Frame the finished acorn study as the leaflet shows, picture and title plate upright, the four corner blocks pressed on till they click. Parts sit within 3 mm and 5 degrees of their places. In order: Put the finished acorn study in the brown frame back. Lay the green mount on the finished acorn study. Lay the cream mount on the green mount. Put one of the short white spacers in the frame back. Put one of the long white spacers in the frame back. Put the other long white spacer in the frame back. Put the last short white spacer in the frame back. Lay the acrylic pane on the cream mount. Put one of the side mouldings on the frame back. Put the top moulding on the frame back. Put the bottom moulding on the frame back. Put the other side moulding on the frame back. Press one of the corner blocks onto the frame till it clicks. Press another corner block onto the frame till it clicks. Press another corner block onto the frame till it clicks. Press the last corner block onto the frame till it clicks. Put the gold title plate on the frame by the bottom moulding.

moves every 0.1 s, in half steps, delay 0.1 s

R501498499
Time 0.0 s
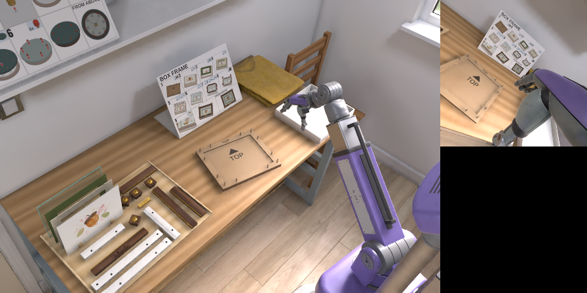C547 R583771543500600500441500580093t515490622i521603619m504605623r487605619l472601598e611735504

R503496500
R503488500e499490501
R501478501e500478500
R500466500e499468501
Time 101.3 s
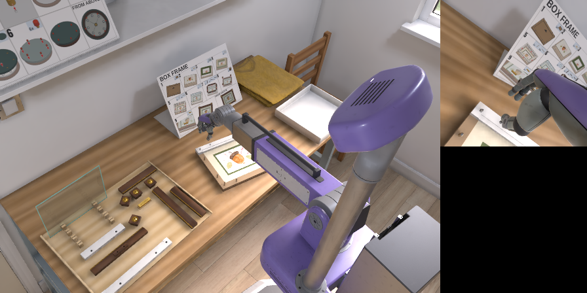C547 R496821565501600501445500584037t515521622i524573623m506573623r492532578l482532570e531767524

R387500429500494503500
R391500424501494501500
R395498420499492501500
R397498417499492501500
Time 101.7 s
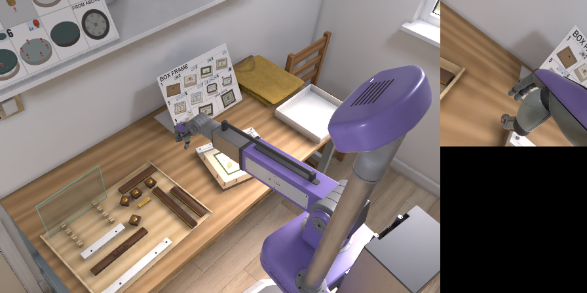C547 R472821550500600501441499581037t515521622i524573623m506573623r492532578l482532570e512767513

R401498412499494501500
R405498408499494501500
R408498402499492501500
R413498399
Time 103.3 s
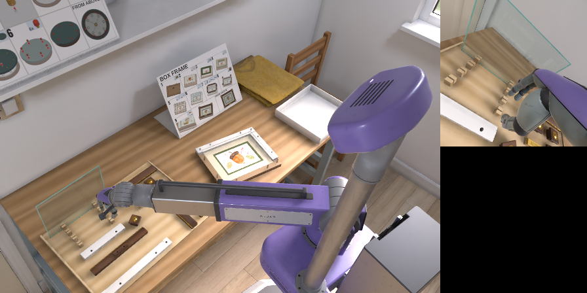C547 R413821460500600501428499569037t515521622i524573623m506573623r492532578l482532570e462768443

R483526417
R490542451
R496548480
R501540496
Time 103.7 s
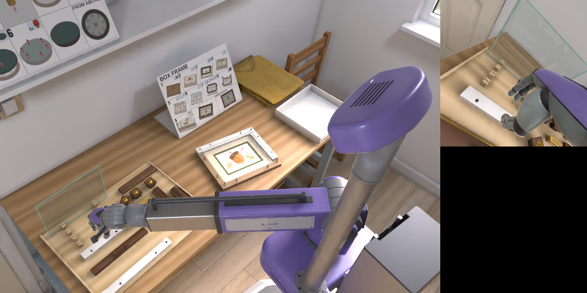C547 R410828445499600501426499568037t515521622i524573623m506573623r492532578l482532570e458772428

R503524500
hold
hold
hold
R501510501
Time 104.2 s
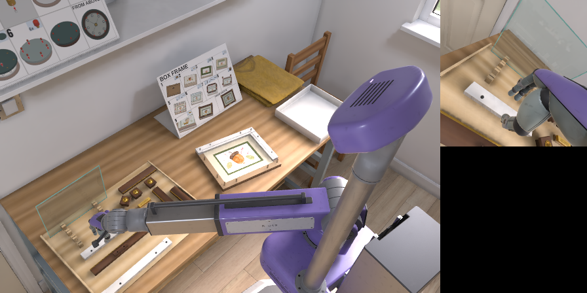C547 R410832444499600500426499567037t515521622i524573623m506573623r492532578l482532570e458777428

R503522500
R503530500
R503528500
R501524501
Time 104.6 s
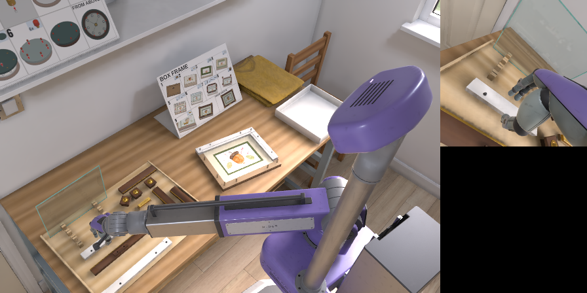C547 R410837444499600500426499567037t515521622i524573623m506573623r492532578l482532570e458780428

R501520501
R501512501
R503504500
hold
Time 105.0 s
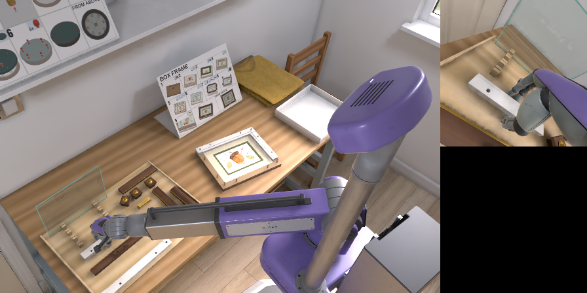C547 R410841444499600500426499567037t515521622i524573623m506573623r492532578l482532570e458784428

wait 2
Rt500503500i500495500m500496500
Rt500505500i500493500m500495500
Ri500493500m500495500
Rt500505500i500493500m500495500
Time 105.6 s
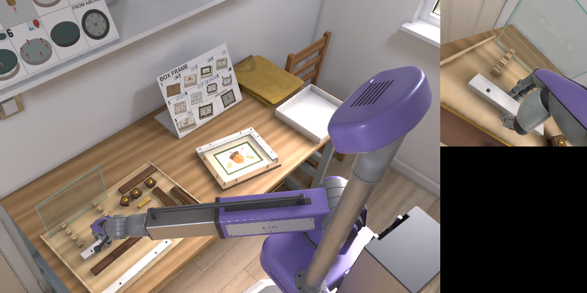C547 R410841444499600500426499567030t515524622i524568623m506569623r492532578l482532570e458784428

Rt499500500i500498500m500495500
Rm500497500
Rt500508498i499494499m500497499r500499499l501500500
Rt501515495i498491498m500495497r500499496l501500497
Rt502521493i498488497m500492496l502499496
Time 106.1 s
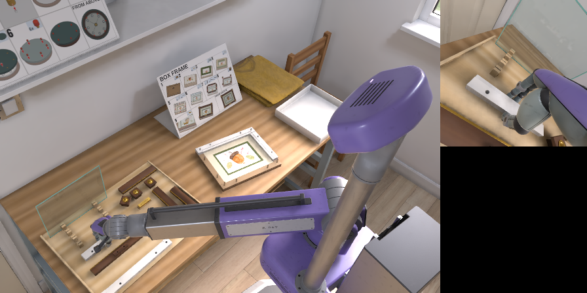C547 R410841444499600500426499567027t515524622i524565623m506566623r492532578l482532570e458784428

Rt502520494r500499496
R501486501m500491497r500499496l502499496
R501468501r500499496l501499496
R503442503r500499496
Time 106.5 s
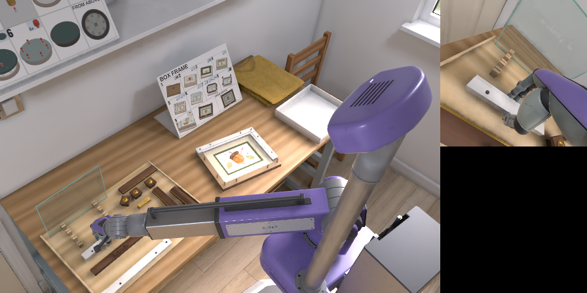C547 R410839444499600500426499567025t515526622i524565623m507566622r492530573l483531565e458784428

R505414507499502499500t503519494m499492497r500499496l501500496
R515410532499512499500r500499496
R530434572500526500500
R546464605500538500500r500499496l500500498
